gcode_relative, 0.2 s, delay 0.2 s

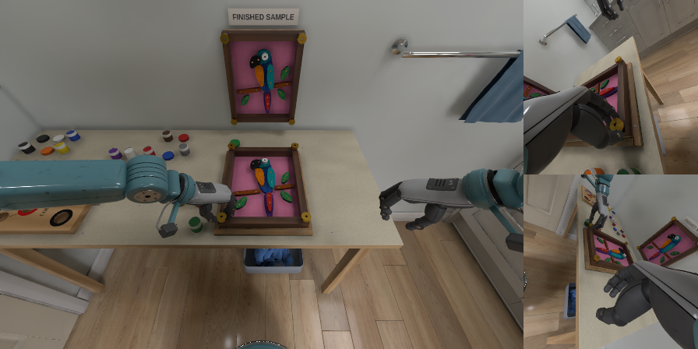R 398 -294 146, -1 0 -100, 64 77 0, 31, tips 15 23 125, 24 69 125, 6 70 126. L 453 106 65, 2 0 -100, -50 87 -1, 19, tips 15 -30 124, 24 -64 126, 6 -63 125. Base. Head 0 49. Camera 165 0 553, 66 0 -75, 0 -100 0

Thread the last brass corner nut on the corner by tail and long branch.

T1 G91 G1 X4.0 Y14.6 Z-3.4 A0.0 B0.0 C14.2 S31.3
T2 G91 G1 X0.1 Y-0.1 Z3.2 A0.0 B0.0 C0.0 S23.2
T2 M100 (thumb) 0.0 1.6 0.0
T2 M100 (index) 0.2 -1.7 0.0
T2 M100 (middle) 0.0 -2.7 0.1
